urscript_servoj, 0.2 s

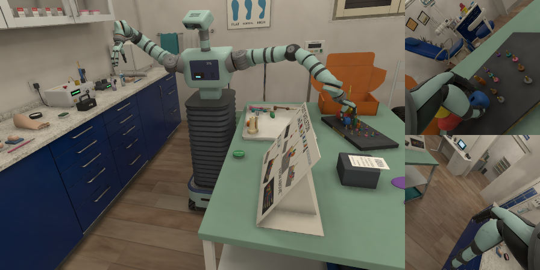R joints 49 129 -20 111 141 -78 42, 391 -403 396, 0 1 -100, 100 0 0, 81, tips 13 -10 103, 18 89 104, 3 90 105. L joints 78 95 -125 56 -100 57 -102, 310 801 65, 1 0 -100, 31 -95 1, 28, tips 13 -17 104, 18 -58 105, 3 -58 104. Torso joints 248. Base. Camera 1633 438 600, -86 -27 -44, -27 96 -8
servoj([0.8515, 2.2477, -0.3467, 1.9359, 2.4590, -1.3561, 0.7400]) # right
rq_move(0) # right
set_thumb([0.013, -0.010, 0.103]) # right
set_index([0.018, 0.089, 0.104]) # right
set_middle([0.003, 0.090, 0.105]) # right
servoj([1.3688, 1.6624, -2.1772, 0.9754, -1.7506, 0.9921, -1.7755]) # left
rq_move(167) # left
set_thumb([0.013, -0.017, 0.104]) # left
set_index([0.018, -0.058, 0.105]) # left
set_middle([0.003, -0.058, 0.104]) # left
set_torso([0.248])
set_base([0.000, 0.000, 0.0000])

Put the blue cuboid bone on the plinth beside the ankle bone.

servoj([0.8384, 2.2435, -0.3284, 1.9346, 2.4569, -1.3617, 0.7495]) # right
servoj([1.3280, 1.6387, -2.1661, 0.9399, -1.6947, 0.9692, -1.8005]) # left
rq_move(214) # left
set_thumb([0.014, -0.033, 0.100]) # left
set_index([0.017, -0.048, 0.102]) # left
set_middle([0.003, -0.053, 0.102]) # left
